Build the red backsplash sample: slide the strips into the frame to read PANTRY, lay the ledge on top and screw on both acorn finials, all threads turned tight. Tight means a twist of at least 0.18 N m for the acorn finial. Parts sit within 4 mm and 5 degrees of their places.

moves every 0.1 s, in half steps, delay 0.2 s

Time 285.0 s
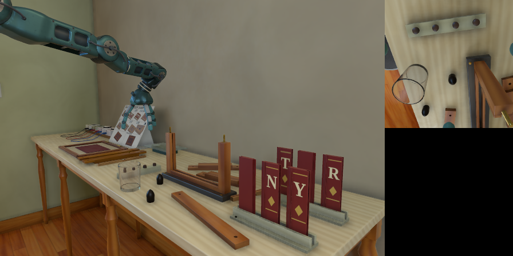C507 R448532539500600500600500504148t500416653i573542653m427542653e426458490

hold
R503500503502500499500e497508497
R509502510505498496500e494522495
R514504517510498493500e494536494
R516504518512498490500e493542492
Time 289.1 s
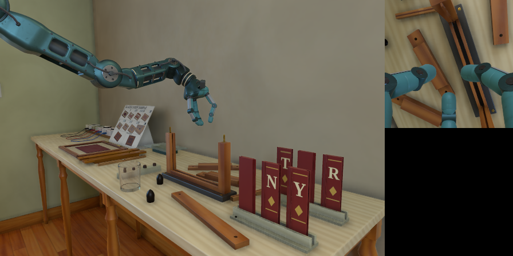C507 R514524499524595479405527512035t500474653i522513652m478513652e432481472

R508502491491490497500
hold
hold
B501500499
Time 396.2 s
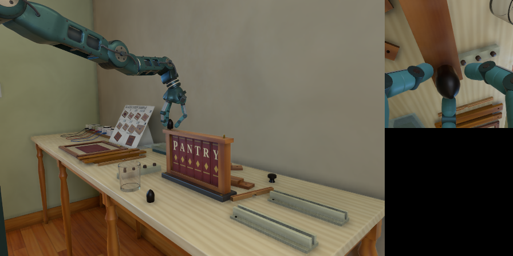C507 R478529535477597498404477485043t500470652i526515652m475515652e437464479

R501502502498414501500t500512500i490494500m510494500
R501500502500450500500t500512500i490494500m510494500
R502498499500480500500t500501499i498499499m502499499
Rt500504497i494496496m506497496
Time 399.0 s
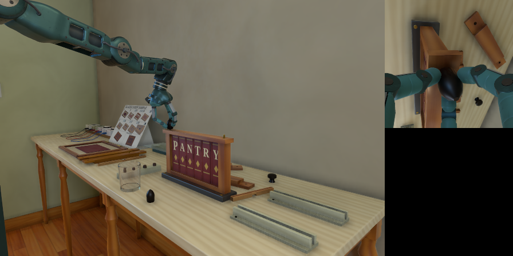C507 R478530535528595510594470516023t500481651i518510652m483510651e439461479

R502496506501626510500
R504496505501626510500
R503498503500626506500
R503498503499626504500
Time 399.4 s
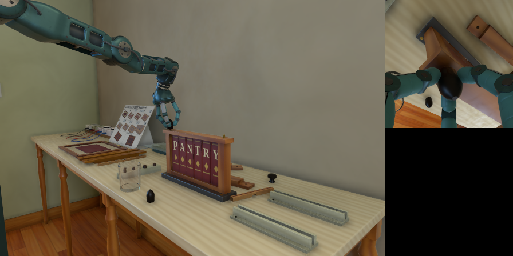C507 R478530535520597487573477436022t500480651i518510651m484509651e440461478

R503498503499628503500
R504498501498618501500t500505498i493496497m506496497
R503498501500600500500t500501500i500500501m501500500
R503498501499570498500t500499500i501501500m499500500
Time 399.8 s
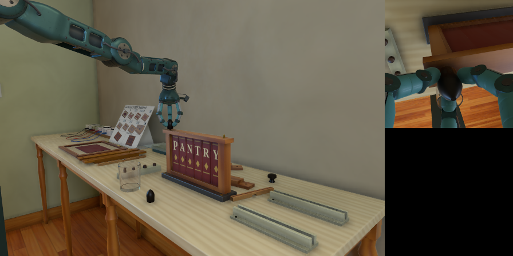C507 R478530535498597477497477403022t500480651i517510651m484509651e439462478

R500498500499534498500t500499500i501501500m499501500
Rt500498499i501501499m498501499
R502500499t500498499i502501499m497501499
R502500499499500498500t500493500i506503500m494504501
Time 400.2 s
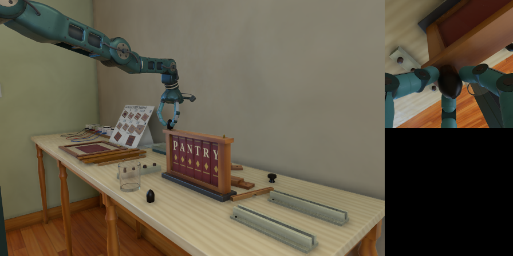C507 R478530536489597479459477412027t500477652i520511652m482510651e439463479

Rt500494501i506503501m493504502
R502500499
Rt500498501
hold
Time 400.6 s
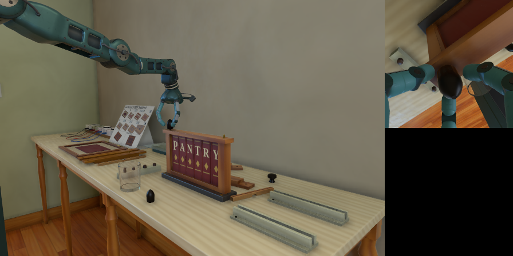C507 R478530536490597479458477412039t500471652i525514652m476514652e438463479

Rm499501500
R500500500500484500500
R497500499502452499500
R497498499501418497500
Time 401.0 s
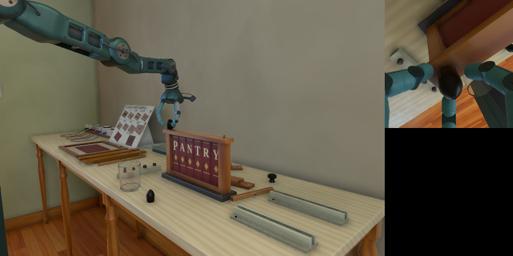C507 R478530536490597479459477412043t500470653i526515652m475515652e439462479

R497500497501394497500
R497496499503380497500
R495498497503374495500
R495498497502372493500
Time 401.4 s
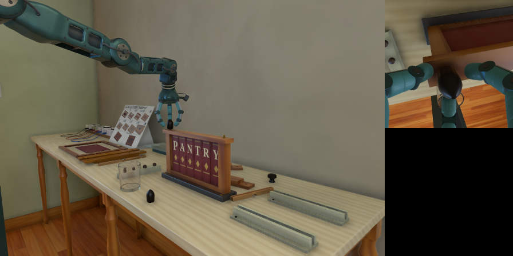C507 R478529535504597478516478404043t500470653i526515652m474515652e439463478

R496500495501374491500
R498498494501376491500
R498500494501376489500
R499496496498374488500
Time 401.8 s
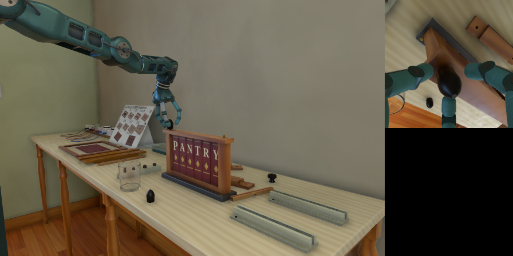C507 R478529535524597493584476452043t500470653i526515652m474515652e440462478

R498500494496374487500
R499500496494374487500
R501500496494376487500
R501498496493374490500
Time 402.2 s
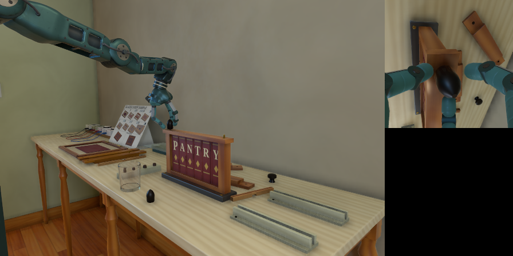C507 R478529535528595517588468534043t500470653i526515652m474515652e439463478

R501500497491374490500
R502500499491374490500
R502500499489376491500
R503500501489374491500
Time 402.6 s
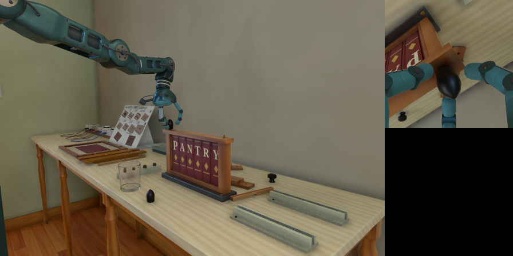C507 R478529535513594531526467591043t500470653i526515652m474515652e438463479

R503498503489374493500
R503502501490374495500
R503500503490376495500
R501502504491374497500
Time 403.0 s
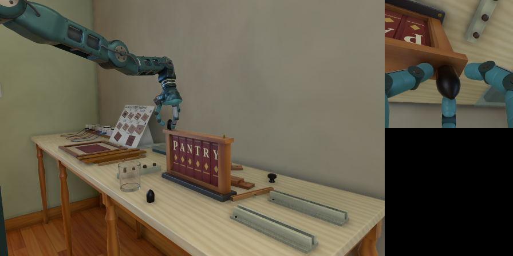C507 R478529535491596526444474578043t500470653i526515652m474515652e437464480

R501500504491374499500
R501502504493374498500
R501502504496374499500
R501502504496384499500t500506500i495497500m505497500
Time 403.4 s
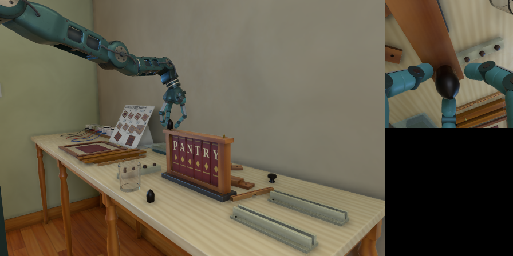C507 R478529535478597504403478507043t500470653i526515652m474515652e436464479

R501498504497400499500t500511500i490494500m510494500
R501500502500430500500t500512500i490494500m510494500
R500502500500466500500t500503499i498499499m502499499
Rt500504498i495497497m505497497
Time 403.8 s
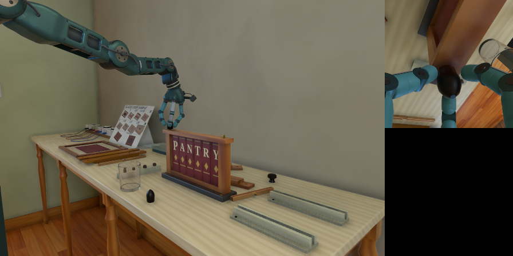C507 R478529536482597486425477437029t500478653i520512653m480512653e437464479

Rt500509495i488493493m511494494
Rt500514493i484490491m516491491
Rt500513494m514492492
hold
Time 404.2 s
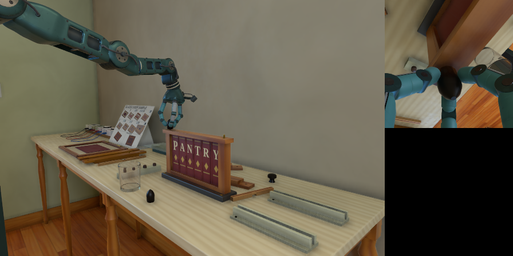C507 R478530535484597484431477431023t500480652i518510651m484509651e438465479

R498496501
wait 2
R500496500500532500500
R499496498502566499500
R499496496504598499500
R498496494504616501500
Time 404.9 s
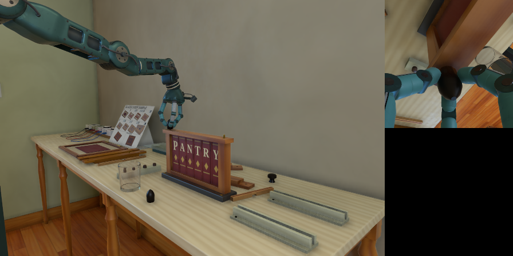C507 R478530536481597487422477442022t500480651i517510651m484509651e437465479

R498496494506624500500
R496496495506626500500
R494496494506626500500
R494496494509626501500
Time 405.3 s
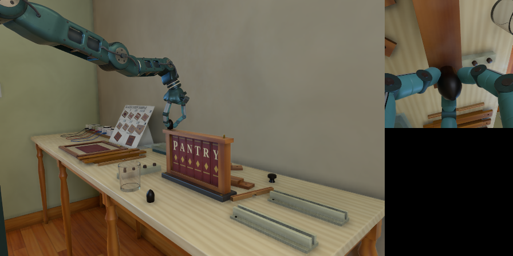C507 R478530535478597505403478505022t500480652i517510651m484509651e436466479

R492498496510626505500
R492498496513626507500i486491493m514492492
R491498497511626507500
R491498499511626509500
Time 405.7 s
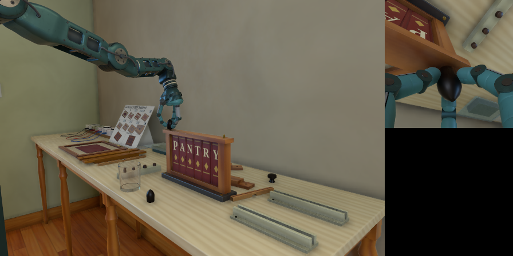C507 R478530535492596525443474578022t500480652i517510651m484509651e436465479

R492498500512624511500
R492498500512624511500
R492498502510624512500
R493498504509626514500
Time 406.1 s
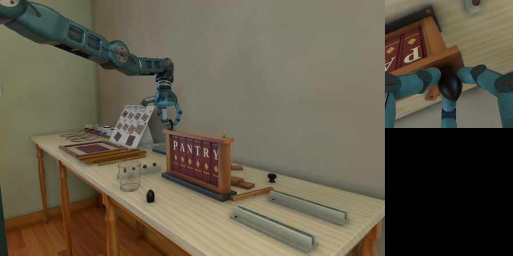C507 R478530535516594530535466588022t500481651i517510652m483510652e437465479

R494496506509626514500
R495496506506626513500
R496496508506626513500t500511496i484490491
R498496507504626511500
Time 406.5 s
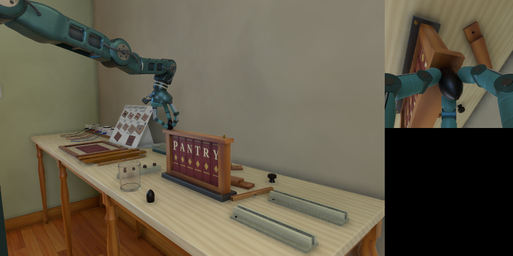C507 R478530535528595516588468536022t500481651i518510652m484509651e439463479

R498496507504626511500
R500496508503626510500
R502498506500626508500
R502498506500626506500
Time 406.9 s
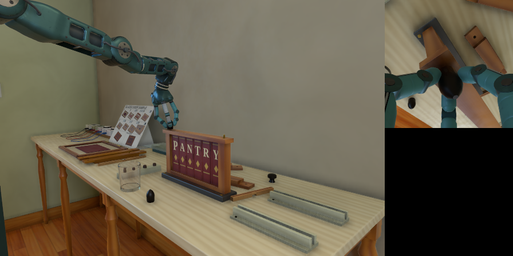C507 R478530535524597493585476454022t500481652i518510652m484509651e440462478

R502498506499628504500
R503498503499624503500
R503498503498610501500
R503498501500588500500
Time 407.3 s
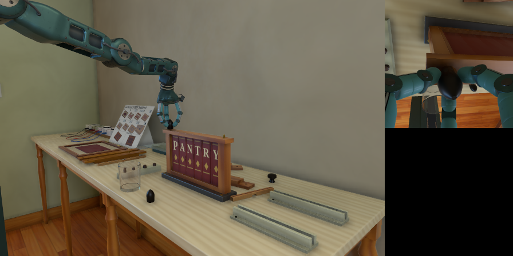C507 R478530535504597478518478404022t500481652i518510652m484509651e439463478

R501496502499552498500
hold
hold
R498498501501500497500t500512494i485490491
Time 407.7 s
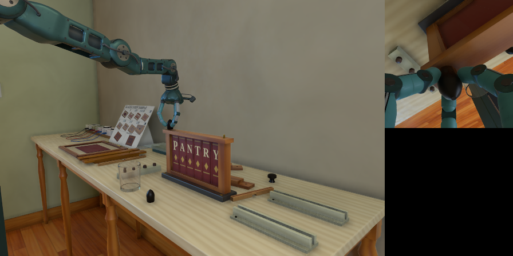C507 R478530536489597479460477411022t500481652i518510652m484509651e439463479

Ri485490491
Ri485490491
Ri485490492m513493493
Rt500509496i489492494m510494495
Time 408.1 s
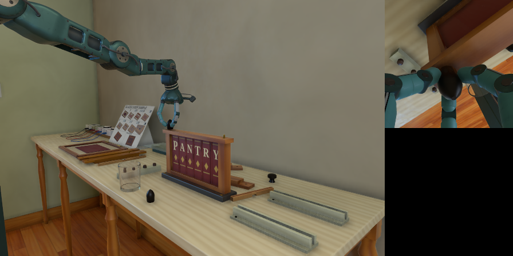C507 R478530536490597480458477412022t500481652i518510652m484509651e438465478

Rt500503499i496497499m503498499
Rt500499500i501500500m499500500
Rt500499500m499501500
R500498500t500498500i501501500m498501500
Rt500498500i501501500m498501500
Rt500494500i504502499m495503500
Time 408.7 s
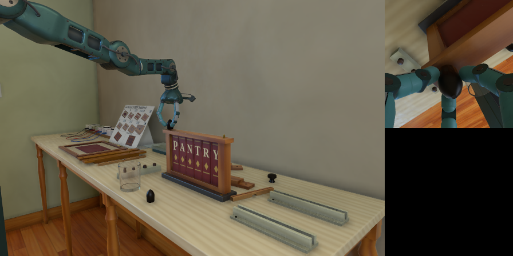C507 R478530536490597480458477412026t500479652i520511652m483510651e438465478

R502500499500500500500t500493500i506504500m493504501
Ri505503500
Rt500497500m496502501
R499500498500494500500
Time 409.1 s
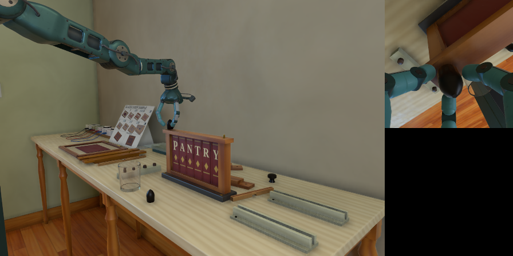C507 R478530536490597480458477412038t500472652i524514652m478513652e438464478

R497500499500468500500m498501500
R497500499500436500500
R497498499501406497500
R497498499503386497500
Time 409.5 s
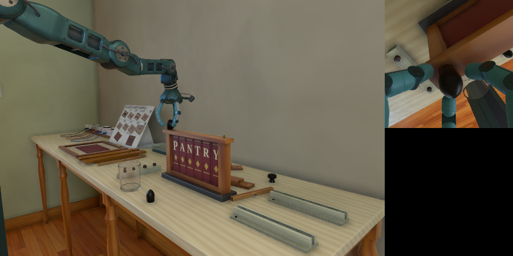C507 R478530536493597478472477407043t500470652i526515652m475515652e438464478

R496498499503374495500
R497496497502374493500
R497498497501374491500
R496500495501374491500
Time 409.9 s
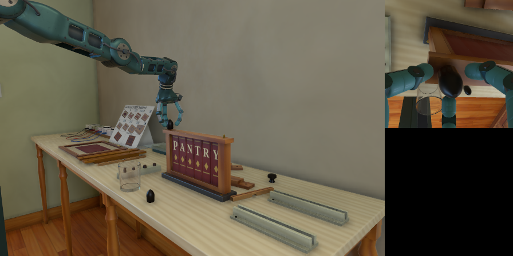C507 R478529536513597482547478415043t500470652i526515652m474515652e439463478

R496498495501374491500
R498500494499374490500
R500498494498374488500
R499498496496374487500
